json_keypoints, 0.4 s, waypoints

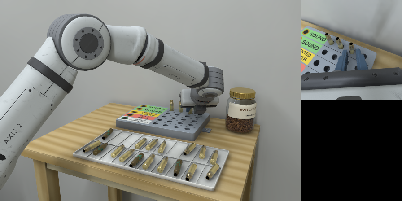R 742 247 52, 30 75 -59, 93 -37 0, 19. Camera 208 -501 355, 43 86 -29, 89 -45 0
{"arm": {"points": [706.5, 157.2, 123.1, 724.1, 254.7, 52.5, 760.6, 240.0, 52.4]}}

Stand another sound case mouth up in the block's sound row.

{"arm": {"points": [604.1, 61.2, 169.3, 638.8, 135.1, 79.2, 668.4, 109.3, 78.0]}}
